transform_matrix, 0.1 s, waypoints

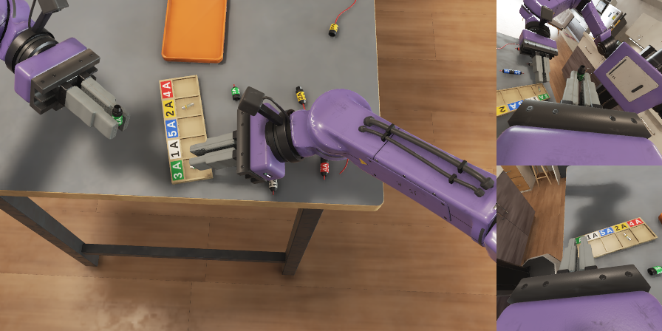R 499 -135 48, 10 86 -50, 99 -11 0, 9. L 513 -35 158, -71 -69 -11, -67 62 41, 11. Camera 200 -170 769, 36 -4 -93, -11 -99 0
right matrix: 0.059 0.993 0.097 0.499 0.496 -0.114 0.861 -0.135 0.866 -0.003 -0.499 0.048; gripper: 0.009
left matrix: 0.215 -0.666 -0.715 0.513 -0.371 0.621 -0.690 -0.035 0.903 0.414 -0.114 0.158; gripper: 0.011

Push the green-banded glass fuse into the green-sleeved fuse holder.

right matrix: 0.049 0.994 0.098 0.499 0.495 -0.110 0.862 -0.135 0.868 0.006 -0.497 0.030
left matrix: 0.215 -0.666 -0.715 0.513 -0.371 0.621 -0.690 -0.035 0.903 0.413 -0.114 0.158; gripper: 0.000
